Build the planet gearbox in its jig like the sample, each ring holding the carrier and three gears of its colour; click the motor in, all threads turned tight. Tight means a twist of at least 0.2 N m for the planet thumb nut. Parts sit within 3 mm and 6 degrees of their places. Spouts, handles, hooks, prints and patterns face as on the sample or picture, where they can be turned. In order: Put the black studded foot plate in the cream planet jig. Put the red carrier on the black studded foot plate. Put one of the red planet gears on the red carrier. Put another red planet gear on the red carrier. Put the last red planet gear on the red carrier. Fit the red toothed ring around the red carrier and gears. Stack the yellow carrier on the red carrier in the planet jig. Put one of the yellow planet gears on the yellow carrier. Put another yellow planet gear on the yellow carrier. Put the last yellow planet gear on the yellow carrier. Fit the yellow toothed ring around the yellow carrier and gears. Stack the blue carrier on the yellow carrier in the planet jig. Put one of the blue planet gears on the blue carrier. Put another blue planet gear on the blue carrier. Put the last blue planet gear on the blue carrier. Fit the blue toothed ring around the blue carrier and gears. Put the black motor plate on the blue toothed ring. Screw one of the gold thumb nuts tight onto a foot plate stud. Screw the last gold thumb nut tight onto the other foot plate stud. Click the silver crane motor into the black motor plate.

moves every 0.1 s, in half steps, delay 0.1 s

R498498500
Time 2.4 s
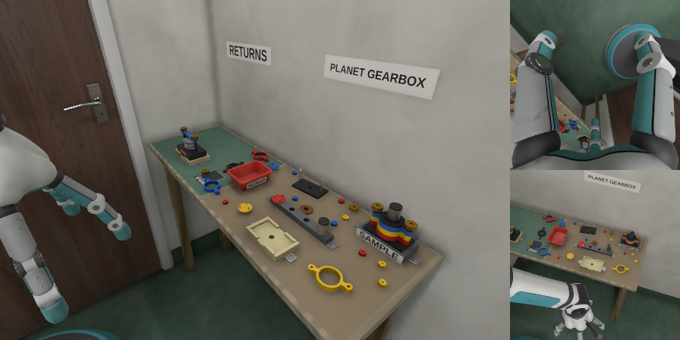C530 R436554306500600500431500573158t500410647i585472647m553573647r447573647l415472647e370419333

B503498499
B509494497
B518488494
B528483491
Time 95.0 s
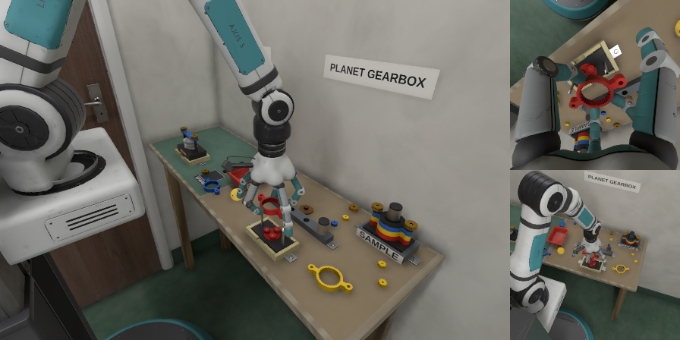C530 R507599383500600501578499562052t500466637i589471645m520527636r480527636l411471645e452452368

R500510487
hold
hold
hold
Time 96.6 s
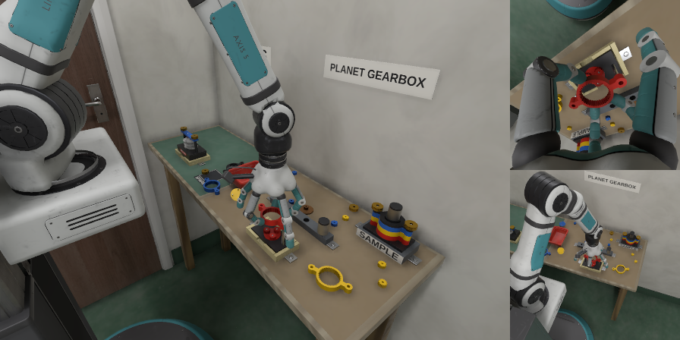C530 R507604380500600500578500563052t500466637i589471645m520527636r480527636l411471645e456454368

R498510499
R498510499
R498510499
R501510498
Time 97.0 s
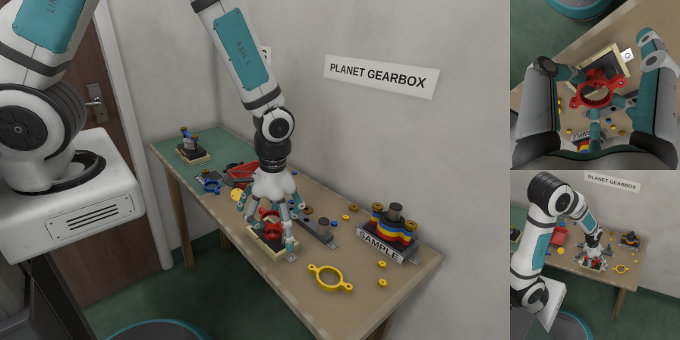C530 R507606380500600500578500563052t500466637i589471645m520527636r480527636l411471645e458455368

R501510498
R499510497
R498510499
R498508499
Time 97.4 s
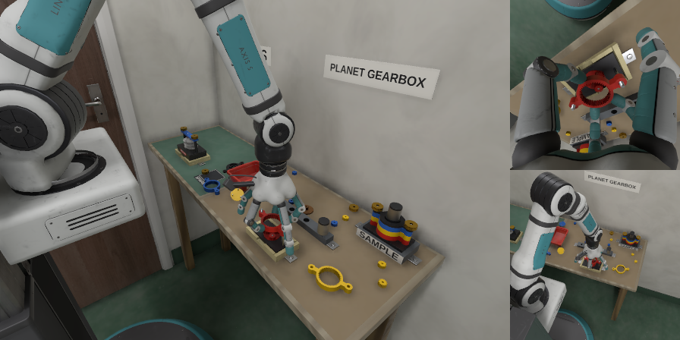C530 R507609380500600500578500563052t500466637i589471645m520527636r480527636l411471645e460457369

R498508499
R499510497
R499510497
R499510497
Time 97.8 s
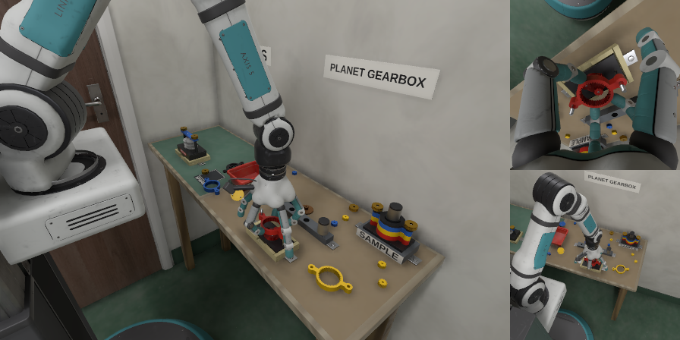C530 R507611380500600500578500563052t500466637i589471645m520527636r480527636l411471645e462458369

R498510499
R498510499
R498510499
R499510497
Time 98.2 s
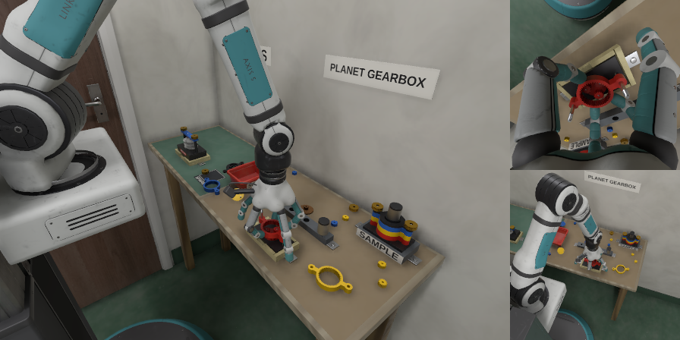C530 R507613380500600500578500563052t500466637i589471645m520527636r480527636l411471645e464459370

R499510497
R499510497
R498508499
hold
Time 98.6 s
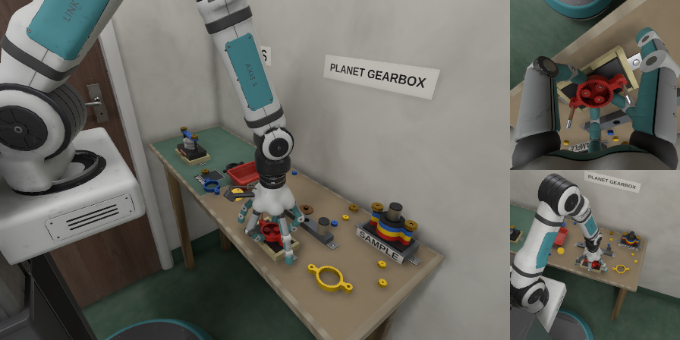C530 R507616380500600500578500563052t500466637i589471645m520527636r480527636l411471645e466461370

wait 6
Rt500503499m498499499r502499499
Rt500501500m500499500r500499500
Rt500499501m500500501r500500501
R498496499m500501502r500501502
Rm500501502r500501502
Rt500498502i502499499m501501502r499501502l498499499
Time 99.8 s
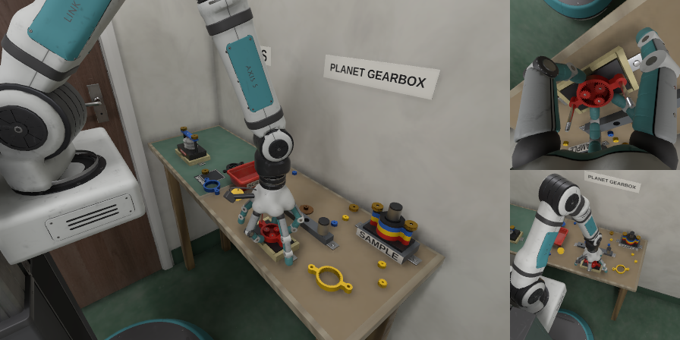C530 R507616380500600500578500563054t500465638i589471645m521528637r479528637l411471645e466461370

R499496497t500497503m501501502r499501502
Rm501501502r499501502
Ri506498497l494498497
Ri512496493l488496493
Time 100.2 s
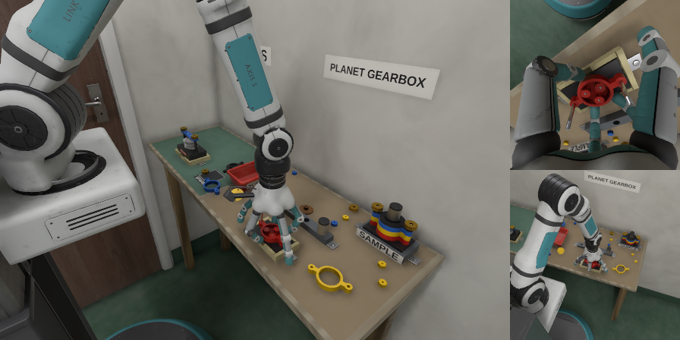C530 R507616380500600500578500563058t500463640i590471644m522530640r478530640l410471645e466461370

Ri510497494m500501500r500501500
Ri507498496r499501500
R498498499
R498490499
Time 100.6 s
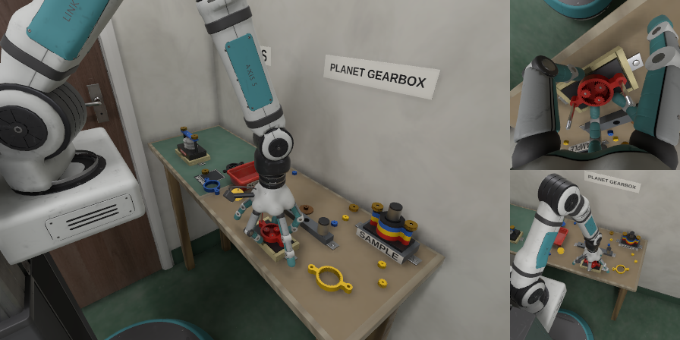C530 R507616380500600500578500563059t500462641i601467638m522530640r478530640l399467638e466461370

R498478499t500502497i511496492m500500498r500500498l489496491
R497462503500502500500t500505493m498497494r503497494
R492452510498506499500m498496494
R485460527495512496500t500503496m498496495r503497495l497499497
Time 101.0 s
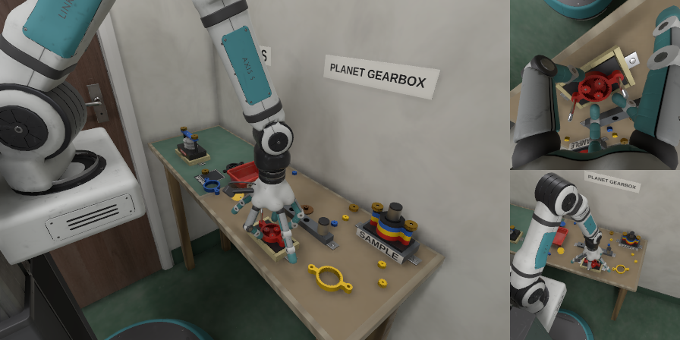C530 R507612381500600500578500562057t500464638i609464632m521530638r478529638l390464632e462458370

R477476545492520493500r501498497l499500499
R466490565490526492500t500501499
R460496577488530492500t500500502i500500501m498498499r501498499l500501500
R456500584489530490500t500498502i501500500m499500500r500499500l499500500
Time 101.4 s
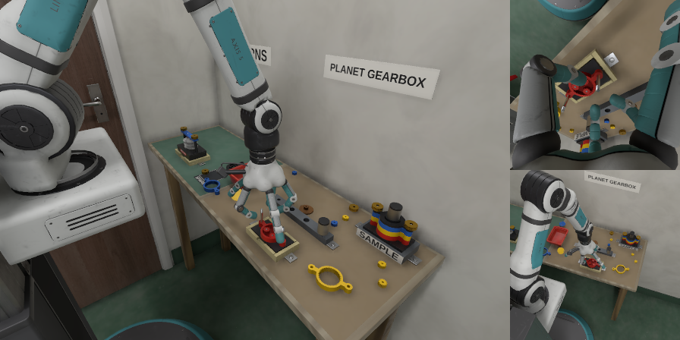C530 R502606390504600494586500551049t500467634i612463629m519526633r481526633l387463629e454454375

R456500584491530489500t500501500
R461500574493530489500t500501498r500501500
R469502557493526489500
R480510536496518494500
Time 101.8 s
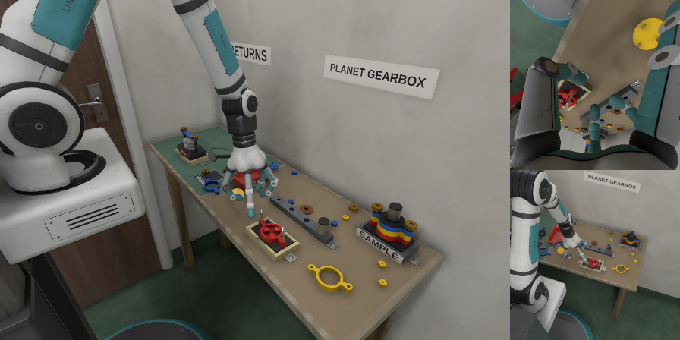C530 R494606407509598485595496531048t500467634i613463629m518526633r481525633l387464629e449455387

R487514519499510497500t500500499
R496510507
R498502499501502498500
hold
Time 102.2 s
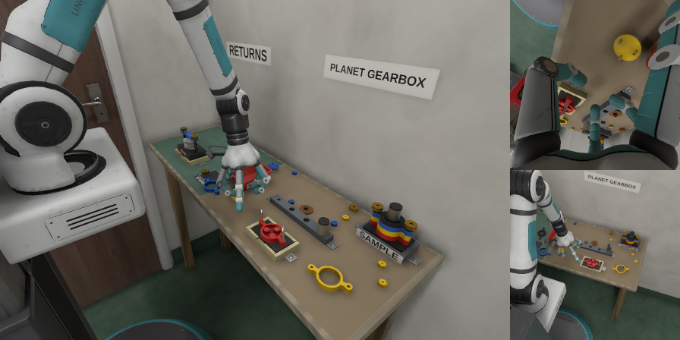C530 R491608413511598481597494523048t500468633i613463629m518526633r482526632l388464630e449457392

hold
hold
hold
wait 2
R496498501501494503500
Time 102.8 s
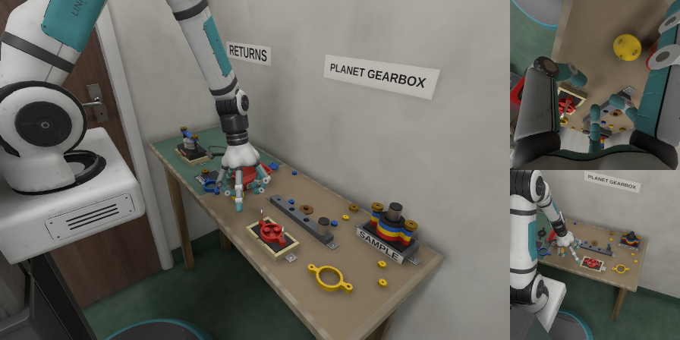C530 R491608413512598481597493523048t500468633i613463629m518526633r482526633l388464630e449457392

R487498506502486507500
R474498515505470512500
R460498525506456519500
R447498533510444522500
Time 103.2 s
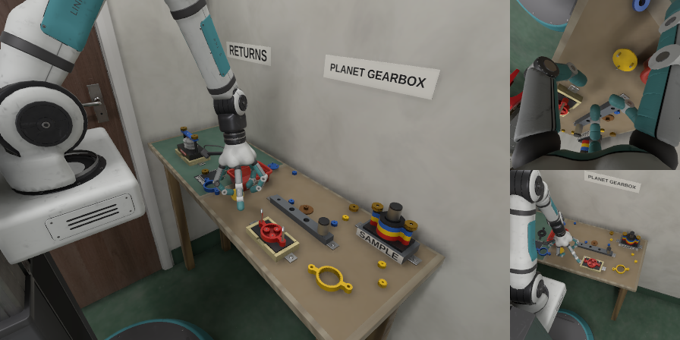C530 R487608416508598485593498538048t500468633i613463629m518526633r482526633l388464630e448457392

R436500540513438523500
R431500543515434524500
R431498545518432523500
R431498545520432521500
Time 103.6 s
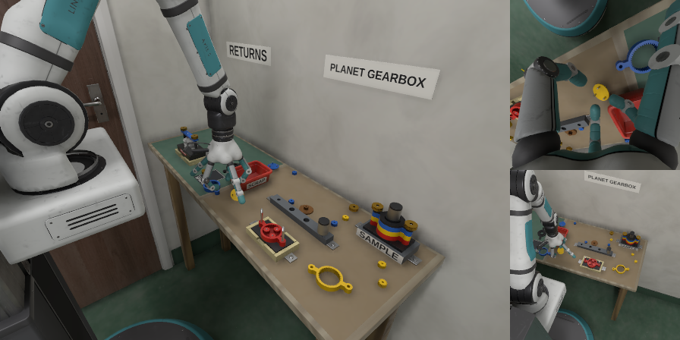C530 R473608425496600494565507575048t500468633i613463629m518526633r482526633l388464630e444456393

R434500542524434518500
R442504536522440516500
R453508529521448513500
R469512519516464509500
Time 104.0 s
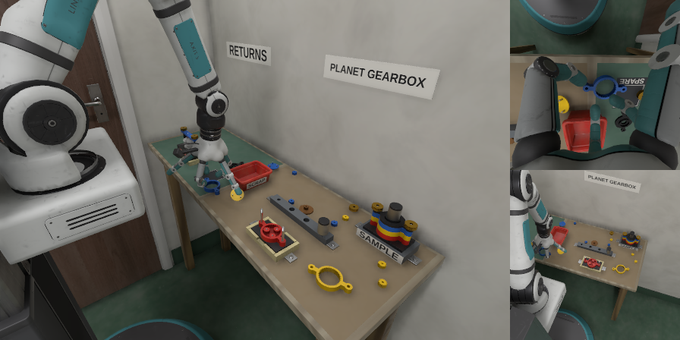C530 R459609434484599505524499597048t500468633i613463629m518526633r482526633l388464630e442456395

R482514509511478506500
R494514506
R498514508
R497512510
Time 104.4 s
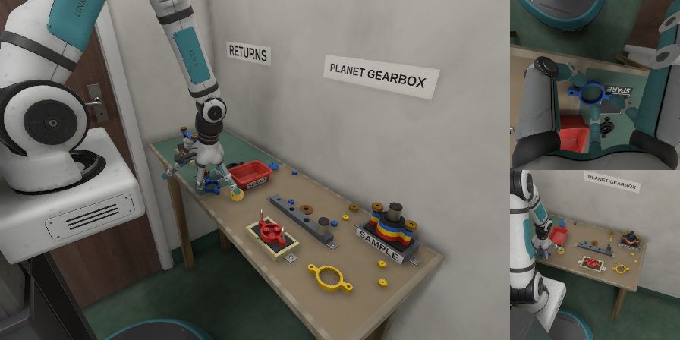C530 R456612437480598508510494599048t500468633i613463629m518526633r482526633l388464630e443458398

R499508510
R499504508
R498500506
R498500506
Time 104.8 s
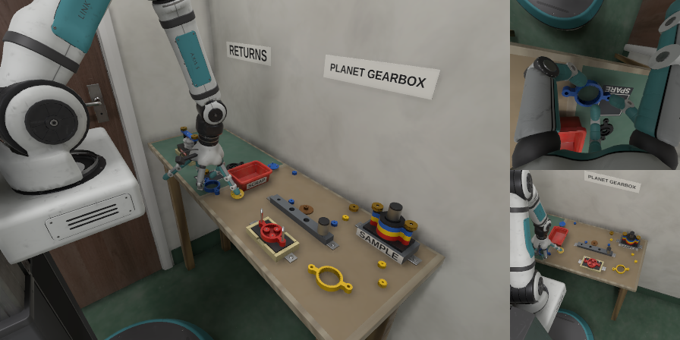C530 R456614440480598508511494599048t500468633i613463629m518526633r482526633l388464630e444460401

R499500504
R499500504
Rl499500499
R501500498
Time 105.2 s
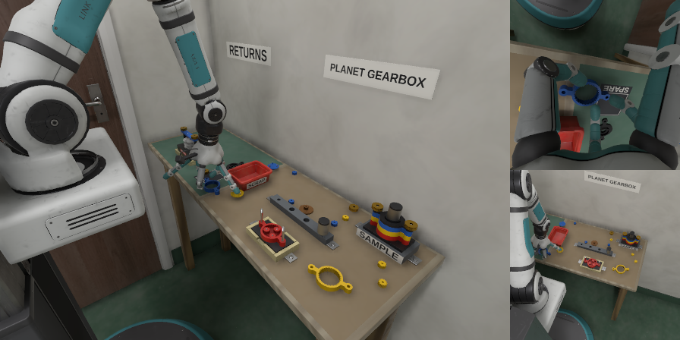C530 R455615441480598508511494599048t500468633i613463629m518526633r482526633l387463629e444460402

R501500492
R501498484
R501498477
R503500472l500500499
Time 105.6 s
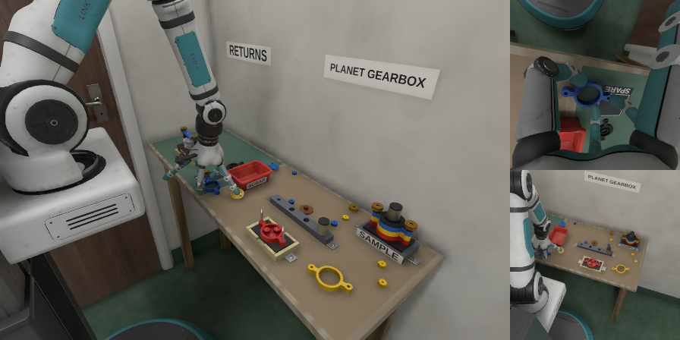C530 R456615440480598508511494599048t500468633i613463629m518526633r482526633l387464629e444460401

R504500468
R504498470l498499498
R500498473l498499498
R500498481
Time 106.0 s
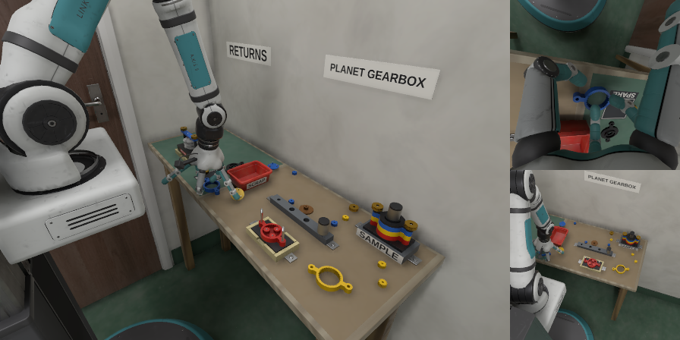C530 R456615433480598509511493599048t500468633i613463629m518526633r482526633l389464631e445459399

R500498487l498499498
hold
R501494496
R501486498l499500499
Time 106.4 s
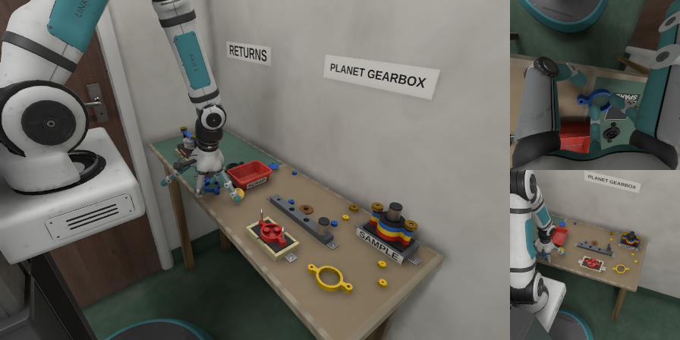C530 R456615431480598509511493599048t500468633i613463629m518526633r482526633l388463630e445459398

R499482497
R499486497
hold
R501498498
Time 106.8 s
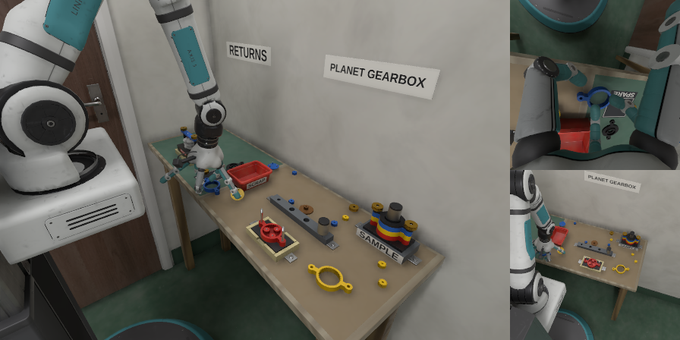C530 R456612431480598509511493599048t500468633i613463629m518526633r482526633l387463629e444457396

hold
hold
R501490498
R503480497499500497500
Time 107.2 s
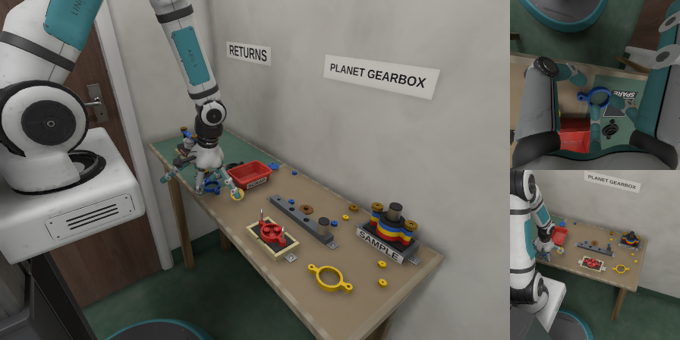C530 R457612431480598509511494599048t500468633i613463629m518526633r482526633l387463629e444457396

R511480493496504492500
R523488487492508485500
R543494478490510478500
R560498471489510475500
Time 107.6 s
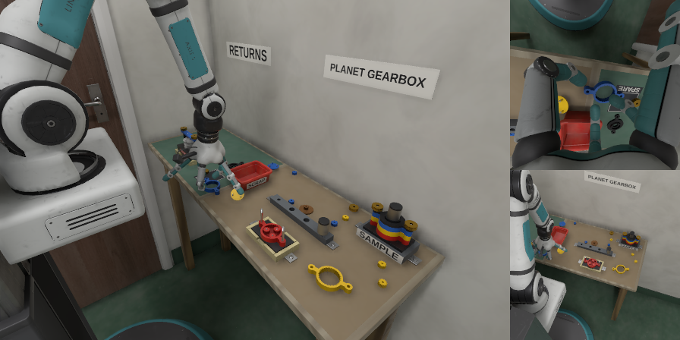C530 R459609430486599506513496599048t500468633i613463629m518526633r482526633l387463629e441455393

R572498467492508480500
R579498465494506487500
R572502467
R557508472
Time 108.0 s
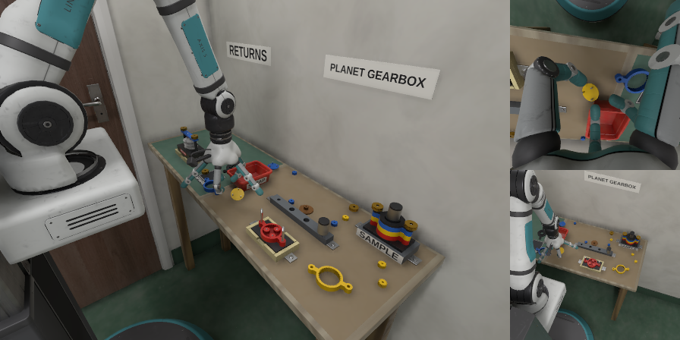C530 R477609423500600500519500598048t500468633i613463629m518526633r482526633l387463629e444455391

R535514482
R518518489
R506512494
hold
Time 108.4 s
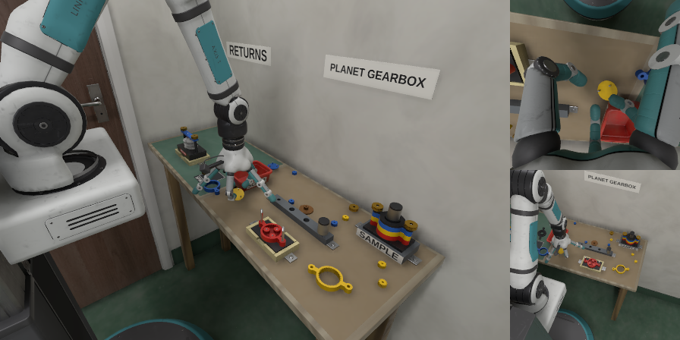C530 R483612420500600500519500598048t500468633i613463629m518526633r482526633l387463629e450457391

hold
hold
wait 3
R494490498501496503500
R483480501501490504500
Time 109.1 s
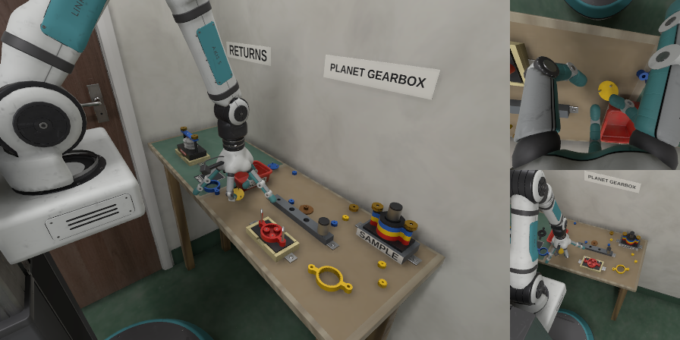C530 R483612420500600500519500598048t500468633i613463629m518526633r482526633l387463629e450458391

R465478505500482506500
R444484509501472511500
R424492513503464516500
R413496514505462518500
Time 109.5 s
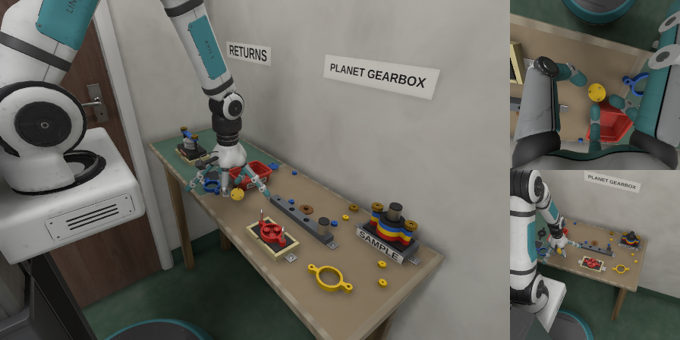C530 R476609421495600500506501600048t500468633i613463629m518526633r482526633l387463629e446455390

R413498514505462518500
R420498512505462516500
R440502510506470515500
R461506504505480510500
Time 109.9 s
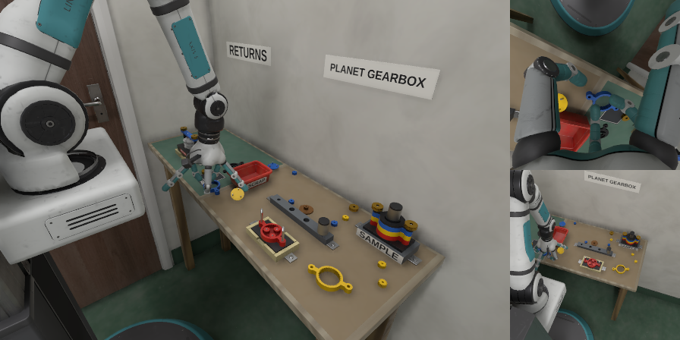C530 R458608425483599499478497597048t500468633i613463629m518526633r482526633l387463629e441454392

R483510501504490508500
R494512500
R499516504
R499516508
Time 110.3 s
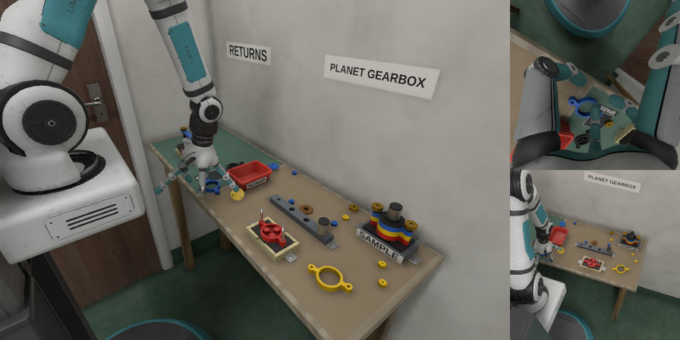C530 R453611426478597500469493595048t500468633i613463629m518526633r482526633l387463629e442456395

R498512506
R499508504
R500504506
R501500511
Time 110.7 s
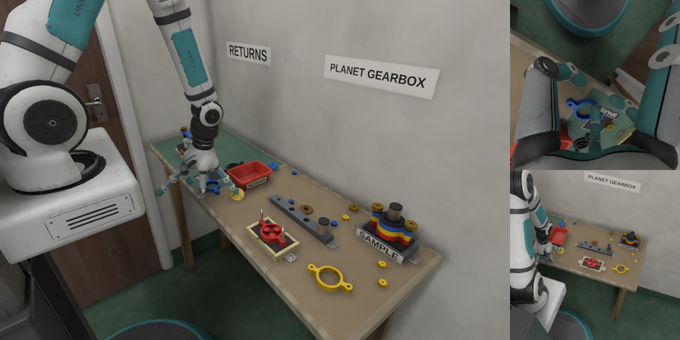C530 R452614428478597500469493595048t500468633i613463629m518526633r482526633l387463629e443458398

R498498512
R498498512
R498502506
R500504500
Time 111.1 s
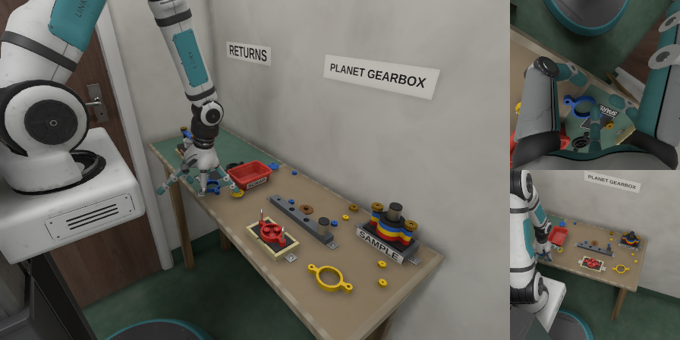C530 R452614430478597500469493595048t500468633i613463629m518526633r482526633l387463629e443459399

R501502496
R502500492
R502500488
R502500482500500500500
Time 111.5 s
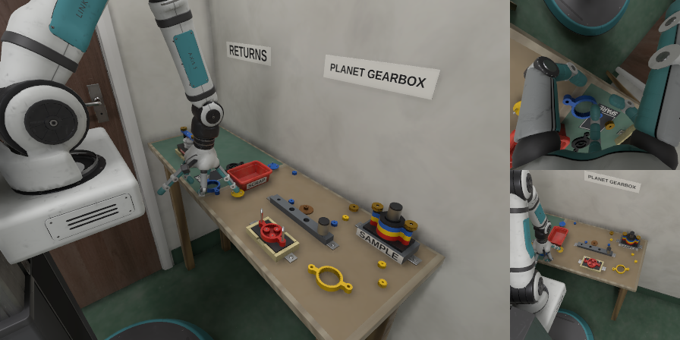C530 R452615430478598500469493595048t500468633i613463629m518526633r482526633l387463629e443459400

R503500478l501500501
R504498474
R506498475l502500501
R506498477l501499501
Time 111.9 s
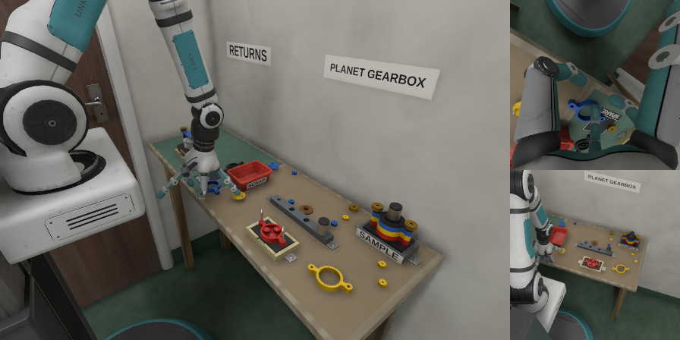C530 R453615426478598500469493595048t500468633i613463629m518526633r482526633l386463628e444458398

R503500478l501500501
R502500480
R503500484
R501498490l502500502
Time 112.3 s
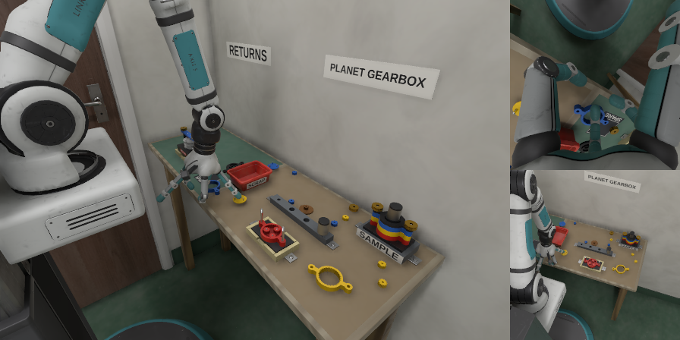C530 R454615422478598500469493595048t500468633i613463629m518526633r482526633l386463628e445458396

hold
R499496497
R499488497l502500501
R499482496l502500501
